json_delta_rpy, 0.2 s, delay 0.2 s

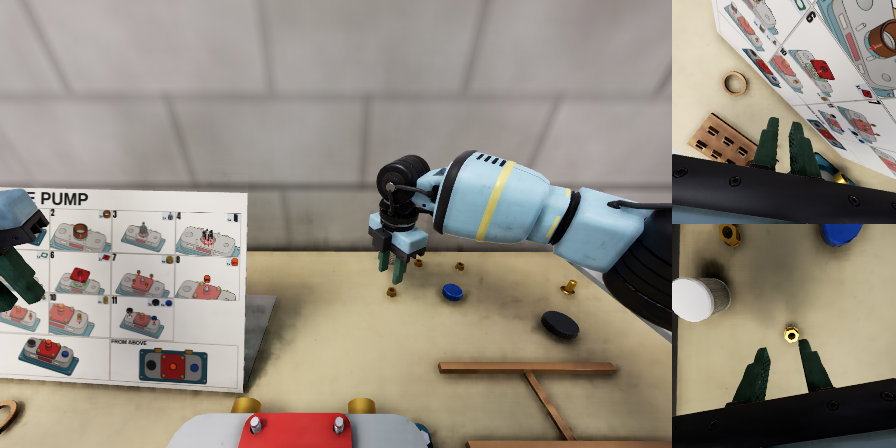R 625 -116 58, 1 -1 -100, -86 -50 0, 34. L 442 386 185, 1 0 -100, 50 -87 0, 14. Base. Camera 236 0 409, 86 0 -51, 0 -100 0

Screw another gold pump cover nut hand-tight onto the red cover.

{"right": {"position": {"x": -0.6, "y": -0.5, "z": -2.9}, "rotation": {"roll": 0.0, "pitch": 0.0, "yaw": 3.0}}, "base": {"forward": 0.3, "left": 0.0, "turn_left": 0.0}}
